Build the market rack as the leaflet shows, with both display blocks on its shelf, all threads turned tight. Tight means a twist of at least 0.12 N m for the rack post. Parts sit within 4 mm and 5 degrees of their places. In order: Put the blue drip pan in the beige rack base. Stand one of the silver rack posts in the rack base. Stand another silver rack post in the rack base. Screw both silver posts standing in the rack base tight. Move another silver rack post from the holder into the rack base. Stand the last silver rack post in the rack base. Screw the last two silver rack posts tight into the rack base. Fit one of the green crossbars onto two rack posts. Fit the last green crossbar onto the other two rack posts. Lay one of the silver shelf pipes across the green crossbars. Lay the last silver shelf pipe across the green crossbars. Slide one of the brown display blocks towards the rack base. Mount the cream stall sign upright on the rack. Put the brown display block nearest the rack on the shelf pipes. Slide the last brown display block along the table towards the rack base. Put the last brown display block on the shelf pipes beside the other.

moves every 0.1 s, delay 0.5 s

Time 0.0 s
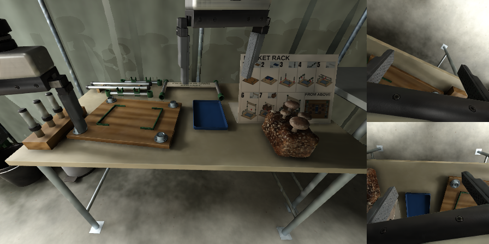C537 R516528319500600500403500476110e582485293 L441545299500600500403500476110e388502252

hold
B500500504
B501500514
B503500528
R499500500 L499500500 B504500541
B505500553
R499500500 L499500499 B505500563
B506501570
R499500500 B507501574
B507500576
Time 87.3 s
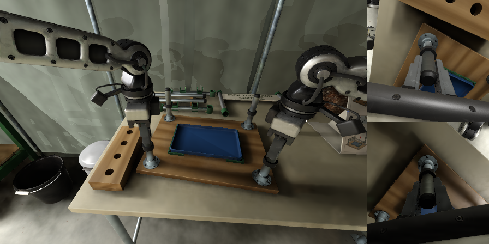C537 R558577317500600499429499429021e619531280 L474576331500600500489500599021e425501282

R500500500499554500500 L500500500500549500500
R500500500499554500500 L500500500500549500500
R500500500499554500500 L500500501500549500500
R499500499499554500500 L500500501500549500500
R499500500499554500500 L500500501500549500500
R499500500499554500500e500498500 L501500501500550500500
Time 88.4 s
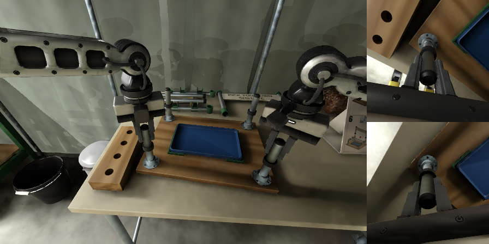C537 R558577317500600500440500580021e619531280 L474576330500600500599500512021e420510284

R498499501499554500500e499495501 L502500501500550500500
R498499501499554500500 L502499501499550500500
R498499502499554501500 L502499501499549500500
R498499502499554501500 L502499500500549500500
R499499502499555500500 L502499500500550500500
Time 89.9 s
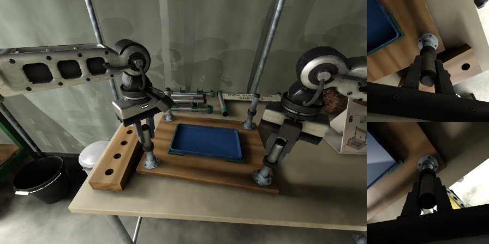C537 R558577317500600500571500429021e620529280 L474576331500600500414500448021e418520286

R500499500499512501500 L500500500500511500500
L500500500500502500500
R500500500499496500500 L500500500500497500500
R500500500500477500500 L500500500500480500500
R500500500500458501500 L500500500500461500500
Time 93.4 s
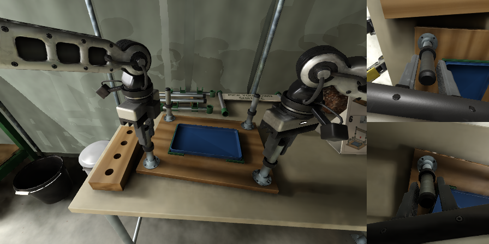C537 R558577317499600499412499452031e619531280 L474576331500600500515500599031e424503283

hold
hold
hold
hold
hold
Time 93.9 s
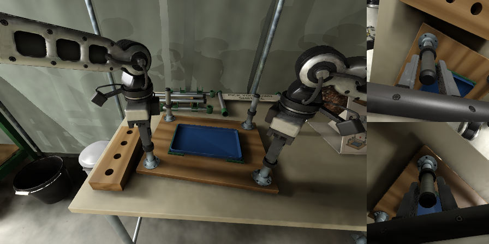C537 R558577317499600499429499429021e619531280 L474576331500600500489500599021e425502282

R500500500500522500500e501497498 L500500500500520500500
R500500500499545500500 L500500500500541500500
R500500500499554500500 L500500500500549500500
R500500499499554500500 L500500500500549500500
R500500499499554500500 L500500500500549500500
R499500499499554500500 L500500501500549500500
R499500499499554500500e500496499 L500500501500549500500
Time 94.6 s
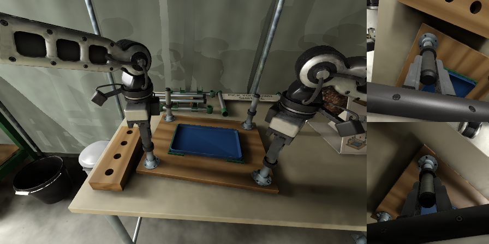C537 R558577317500600500416500446021e619530280 L474576331500600500509500600021e424504283

R499500499499554500500 L500499501500549500500
R498500499499554500500 L500499501500549500500
R498500499499554500500 L501499501500549500500
R498499500499554500500 L501499501500550500500
R498499500499554500500 L501499501500550500500e499505501
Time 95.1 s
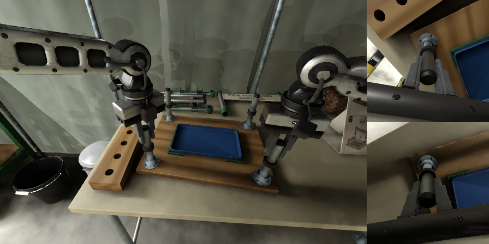C537 R558577317500600500409500542021e619530280 L474576330500600500584500555021e421509284

R498499500499555500500 L501499501500549500500
R498499500499555500500 L501499501500549500500
R498499501499554500500 L501499501500549500500
R498499501499554500500e499495501 L502499501500550500500
R498499501499554500500 L502499501499550500500
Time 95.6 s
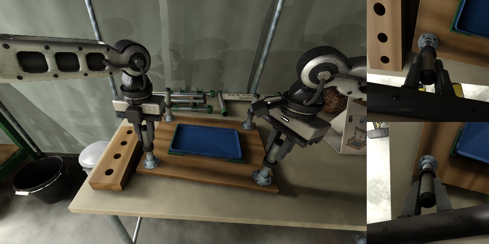C537 R559577317500600500485500599021e620530280 L474576330500600500595500467021e419513285

R498499502499554500500 L502499500499549500500
R498499502499554501500 L502499500500549500500
R498499502499554501500 L502499500499550500500e501503501
R499499502499555501500 L502499500499550500500
R499499502499555501500 L502499499499549500500
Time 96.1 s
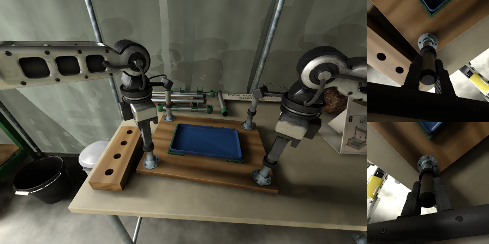C537 R558577317500600500576500566021e620530279 L474577331500600500533500405021e418517286

R499499502499554501500 L502499499499549500500
R500499502499554501500 L502499499499550500500
R500499502499555501500 L501499499499550500500
R500499502499555501500 L501498499499549500500
R500498501499554501500e500496500 L501498499499549500500e501500500
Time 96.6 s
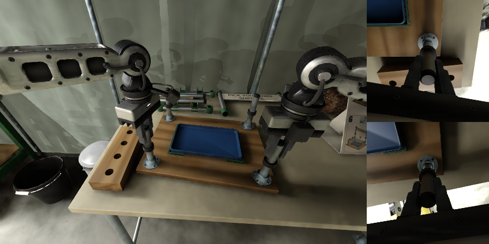C537 R558577317500600500596500472021e620530280 L474577331500600500446500416021e418520286

R500498501499551501510 L501498499499546500510
R500498501499532501500 L501498499499530500500
R501499500499512501500
R500500500
R500500500499497500500 L499501500500496500500
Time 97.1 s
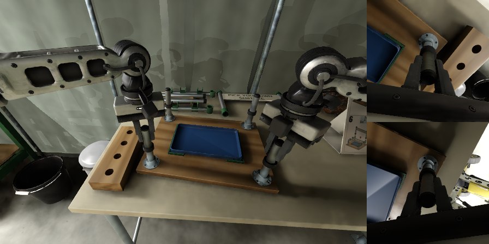C537 R558577317500600500519500402021e619530280 L474577331500600500400500500021e418522286

R500500500500478500500 L499501500500480500500
R500500500500457501500 L500500500500462500500
R500500500500447501500 L500500500500453501500
R500500500501446500500 L500500500500451501500
R500500500501446500500 L500500500500450500500
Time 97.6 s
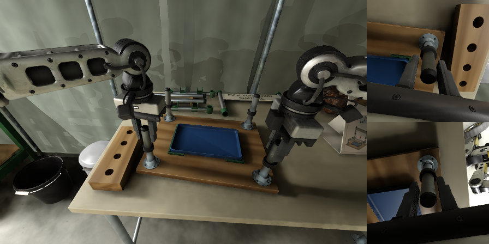C537 R558577317499600499491499400031e619529280 L474576331500600500403500525031e418522286

R500500500501446501500 L500500500500450500500
R500500500500446501500e500497499 L500500500500451500500e501493499
R500500500500445501500 L500500500500451500500
R500499500501445501500 L500499500500451500500
R500500500501446500500 L500500500500451500500
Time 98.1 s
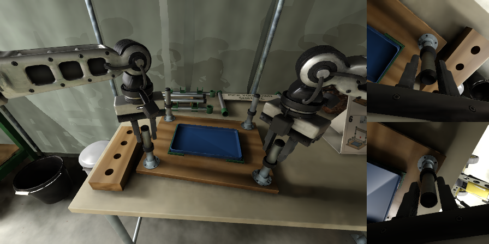C537 R558577317500600499565500424031e619530280 L474576331499600500411499454031e418521286

R500500500501446500500 L501500500501451500500
R500500500500446500500 L500500500500451500500
R500500500500446501500 L500500500500451500500e502491498
R500500500500446501500 L500500500500451500500
R500500500501446501500e500499499 L500500499500451501500
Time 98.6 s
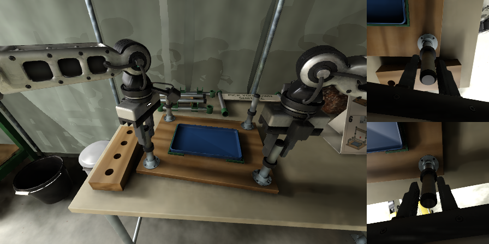C537 R558576317499600499599501514031e619530280 L474576331500600499481499402031e418518286

R500500500501446501500 L500500500500451500500
R500500500501445500500 L500500500500451500500
R500500500500445500500 L500500500500450500500
R500500500500446500500 L500500500500450500500
R500500500500446501500e500498499 L500500500500451500500
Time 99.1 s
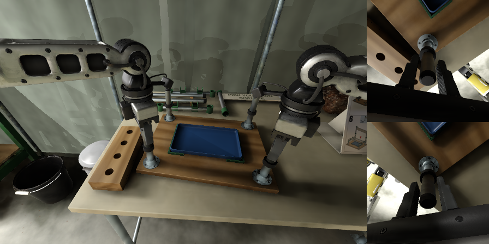C537 R558576317499600499533501595031e619530280 L474576331500600500572500431031e419514285

R500500500500446501500 L500500500500451501500
R500500500501446501500 L500499500500451501500
R500500500501446500500 L500500500500451500500
R500500500501446500500 L500500500500451500500e505489497
R500500500500445500500 L500500500500451500500
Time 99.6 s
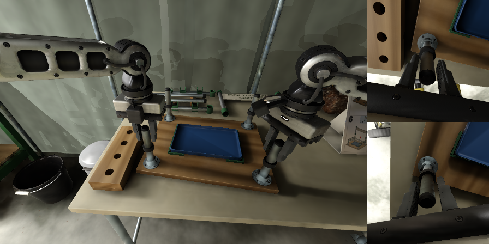C537 R558577317499600499446501584031e619530280 L474576331500600500600500506031e420511284

R500500500500445500500 L500499500500451500500
R500500500500446501500e499498500 L500500500500451500500
R500500500500450501500 L500500500500454500500
R500500500500468500500 L500500500500471500500
R500500500500488500500 L500500500
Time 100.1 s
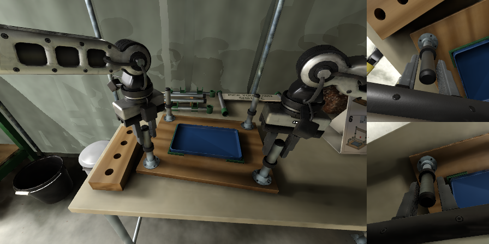C537 R558576317499600499400499500031e619531280 L474576331500600500557500582031e423506283

hold
R500500500500500500469 L500500500500500500469
hold
hold
hold
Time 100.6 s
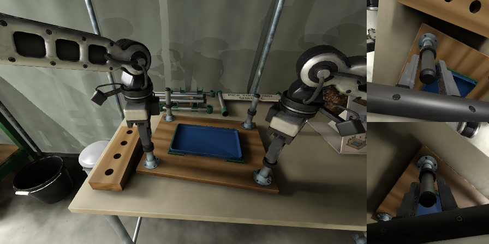C537 R558577317499600499429499429031e619530280 L474576331500600500490500599031e424502282

hold
hold
hold
hold
hold
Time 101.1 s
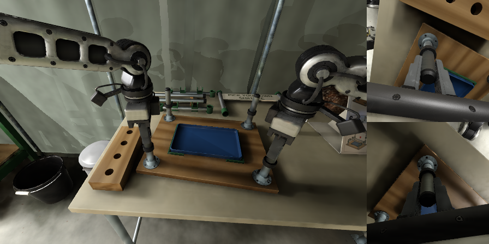C537 R558576317500600499429499429021e619530280 L474576331500600500490500599021e424502282

hold
R500500499500522500500 L500500500500520500500
R500500499499545500500 L500500500500540500500
R499500499499554500500 L500500500500549500500
R499500499499554500500 L500500500500549500500
R499500499499554500500e500496499 L500500501500549500500
R499500499499555500500 L500500501500549500500
R499500499499555500500 L500500501500549500500
R498500499499554500500 L500500501500549500500
R498500499499554500500 L500500501500550500500
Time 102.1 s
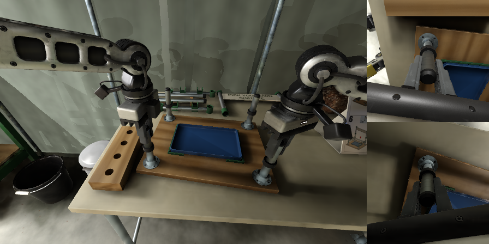C537 R558577317500600500402500483021e619531280 L474576330500600500544500590021e422506283

R498500499499554500500 L501500501500550500500
R498500499499555500500 L501500501500549500500
R498500499499555500500 L501500501500549500500e500504501
R497500500499554500500 L501499501500549500500
R497500500499554501500e499495500 L501499501500550500500
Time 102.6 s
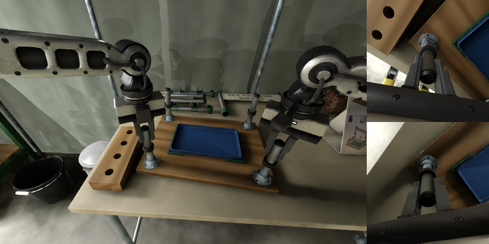C537 R558577317500600500432500573021e619530280 L474576330500600500598500521021e420511284

R497500500499554501500 L501499501500550500500
R498500500499554501500 L502499501499549500500
R498500500499555501500 L502499501499549500500
R498499501499555501500 L502499500499550500500
R498499501499554501500 L502499500499550500500
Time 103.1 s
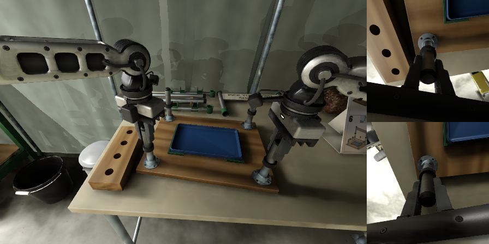C537 R558577317500600500525500597021e619530280 L474576331500600500577500436021e419514285

R498499501499554501500 L502499500499550500500
R498499501499555501500 L502499500499550500500
R499499500498556501500 L500499500499550499500e499502500
R499499500499556500500 L500499500499551499500
R499499500499557500500 L500499500499551500500
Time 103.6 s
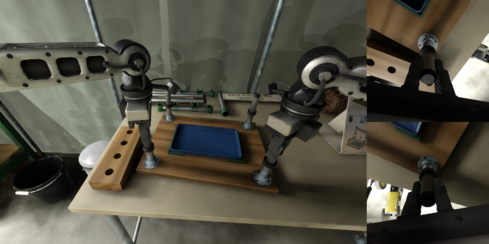C537 R558577317500600500595500532021e620530279 L474576331500600500497500400021e418518286

R500499501500556500500e500498499 L501499500500551500500
R501500501500556499500 L500499500500551500500
R500500500499556499500 L501499500500551500500
R500500500499553499500 L501499501500548500500
R501500500499534499500 L502499500500531500500
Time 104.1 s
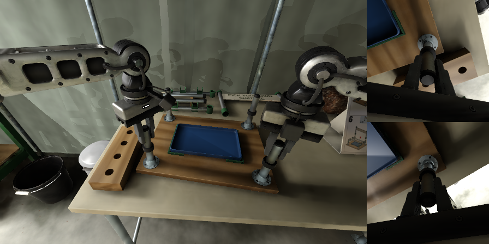C537 R558577317499600499579500438022e619530280 L474577331500600500420500440022e418520286

hold
R500500500
hold
R500500500499501500515 L502499499500502500515
hold
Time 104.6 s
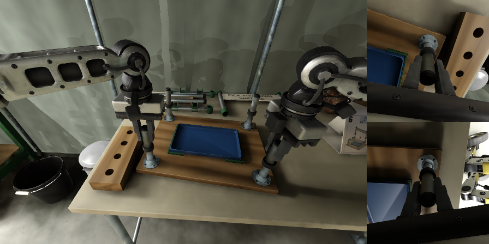C537 R558577317499600500496500400022e620530279 L474577331500600500402500520022e417523286

hold
R500500500
R500498500 L500499500
R500490500 L500492500
R500480500 L500482500
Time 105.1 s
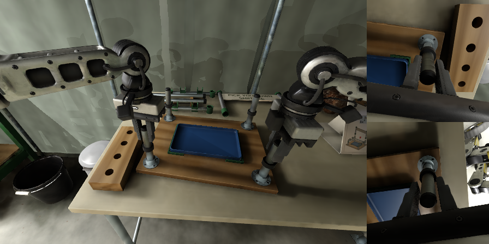C537 R558577317499600499491499400036e620530280 L474576331500600500403500526036e418523287

R500471502501500499500 L499473500
R500466505502499499518e496488505 L497468499
R501466515506496497500e493484508 L490470497
R503469526512493494500 L480475495
R506473539519489492500 L468483493
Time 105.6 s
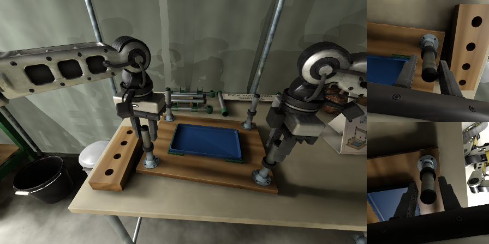C537 R558573317499600499491499400036e619529280 L474573331500600500404500526036e418521286

R510476548523487490500 L457492491e467497481
R515478553525485488500 L452499489e463500477
R519480555526484487500 L452504488
R523485555526485486500 L459506490
R523491552524486486500 L468505492
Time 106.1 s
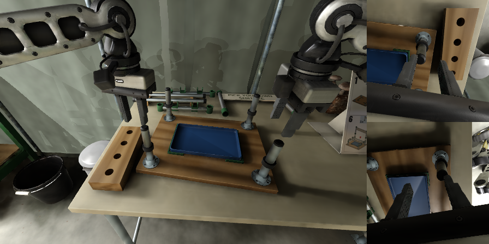C537 R559556328506598517501517401054e616523284 L466559329500600500404500527036e412515282

R519499543521488488500 L482503496
R513504532517490491500 L493501499
R507505518510494495500
hold
hold
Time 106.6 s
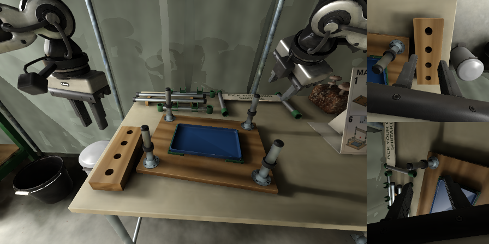C537 R569547356516578560534553422054e617524283 L444560323500600500404500526036e396517271

hold
hold
hold
B502500504
B509500516
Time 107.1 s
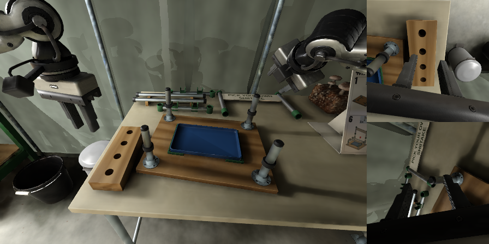C537 R573548365516566573546561435054e619527281 L442560323500600500404500526036e395517270

L500500500 B518500533
R498501502 B526501549
L498501500 B532502561
R498500501500500499500 B535502567
L499500500500499500500 B535502567
B532502561
B526502551
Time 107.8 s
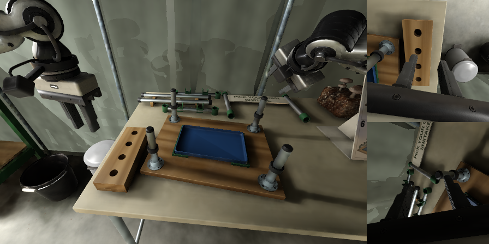C537 R573548365516566573546561435054e617527285 L442560323499600500404500526036e393517269

B518501537
R501499498 B509500519
R502499498 L502499500
L502500500500501500500
L501500500
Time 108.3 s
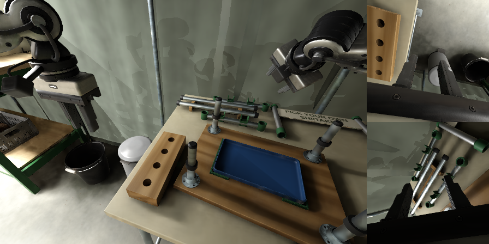C537 R572548365517566573546560435054e617527284 L442560323500600500403500526036e393517269

R500500500
hold
hold
hold
R502506513498497496500
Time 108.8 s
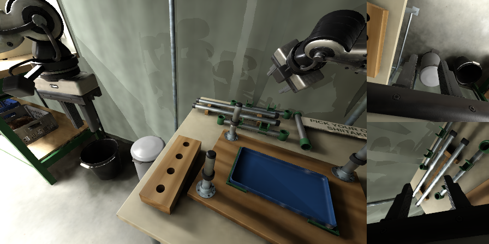C537 R572548365517566573546561435054e618527281 L442560323500600500404500526036e395517270

R505513528495493492500
R508520541493490489500
R509523547492489486500
R510524551492488484500
R510524552493487484500
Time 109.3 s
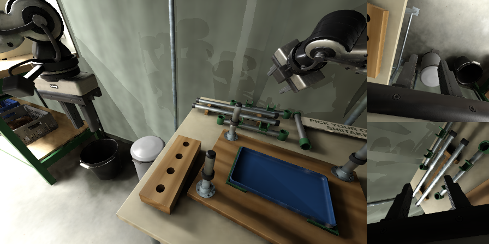C537 R573548367517566573548559435054e618527282 L442560323500600500404500526036e395517270

R510525552494487484500e471498529
R510525552495487484500
R510525551496488483500
R510527548496488483500
R508525540497489485500
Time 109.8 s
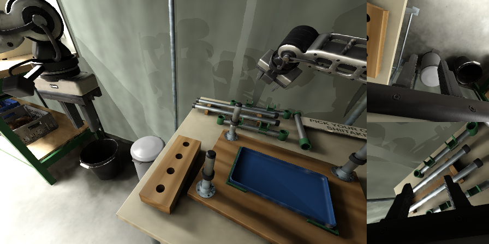C537 R578560391520572567573534441054e608526296 L442560323500600500404500526036e395517270

R506521531498491488500
R503512518500495493500
hold
hold
hold
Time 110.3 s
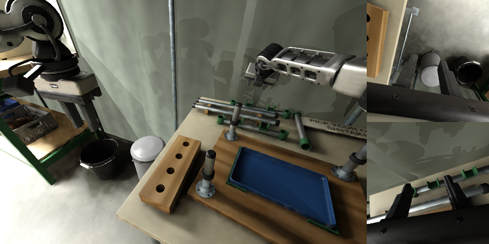C537 R583574417526571565590506457054e587530311 L442560323500600500404500526036e395517270

R501510500
R501521499
R501531499
R501533500
R500532500
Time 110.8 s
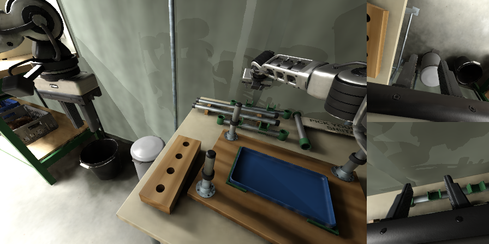C537 R584577421528569566592500461054e581533314 L442560323500600500404500526036e395517270

R500527500500501500500
R500520500
R500514500
R500508500
R500502500
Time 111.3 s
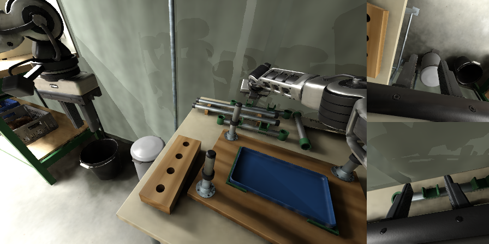C537 R584592421528569566592500461054e579540314 L442560323500600500404500526036e395517270

hold
R500500500500500500460
R501500500500500500460
R500500500500500500461
hold
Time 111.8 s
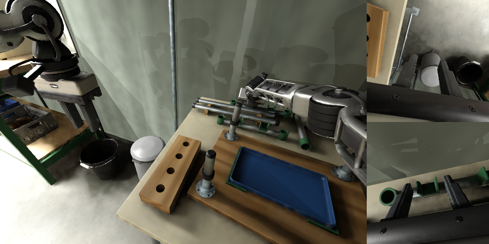C537 R584599421528569566592500460054e577544315 L442560323500600500404500526036e395517270

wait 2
R500492500
R500482498
R501471494
R501464488
R502460479
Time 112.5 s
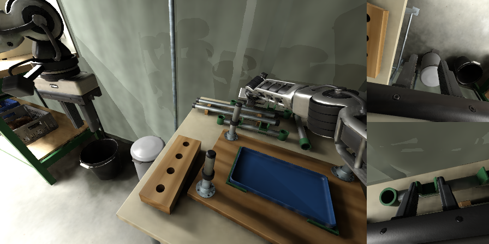C537 R584598421529569566592500460033e577544315 L442560323500600500404500526036e395517270

R503460471e538473479
R504462464
R504464459
R504465457
R504466456
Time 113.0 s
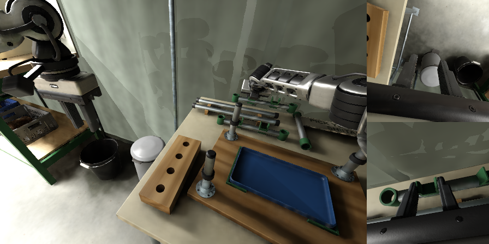C537 R584584416528569566592500460033e588534311 L442560323500600500404500526036e395517270

R504467456
R504468456
R504469456
R504470458
R503474463
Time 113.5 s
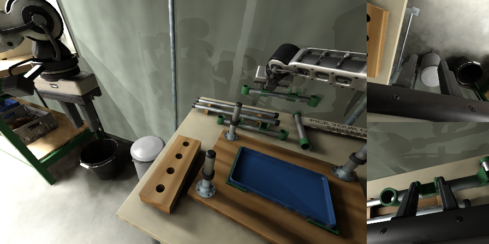C537 R587563392528569566592500460033e607526296 L442560323500600500404500526036e395517270

R502479471
R501488484
hold
R500499500
hold
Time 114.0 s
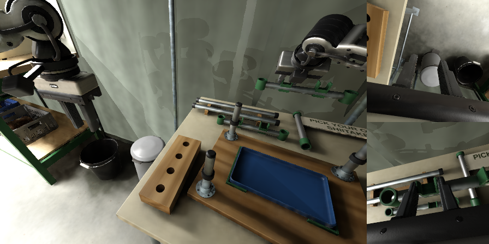C537 R589549372528569566592501460033e618526281 L442560323500600500404500526036e395517270

hold
hold
R500497500499500499500e500495500 L500498500
R500492500e500489499 L500492500e500492500
R500487500e500486499 L500488500e500488500
R500488499e501488499 L500488500e500488500
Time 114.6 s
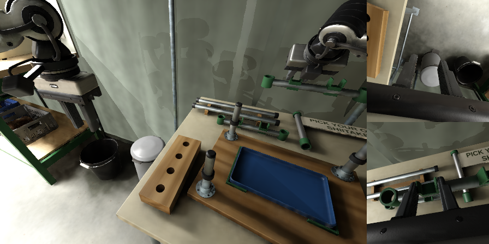C537 R589546368528569566592500460033e619526279 L442560323500600500404500526036e395517270

R500493499
hold
hold
hold
R499499500
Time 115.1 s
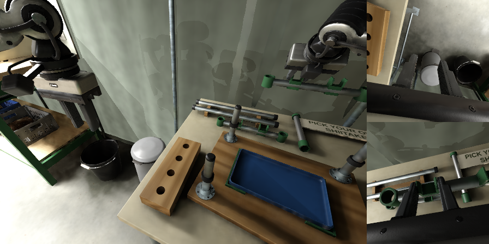C537 R589546368529570566592500460033e619525279 L442560323500600500404500526036e395517270

B499500500
B493500500
B481500500
B467500500
B455500501
B446500501
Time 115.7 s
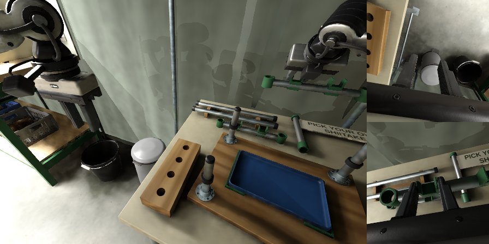C537 R589546368529570566592500460033e619526279 L442560323500600500404500526036e395517270

B440500501
B437500501
B437500501
B440500501
B447500500
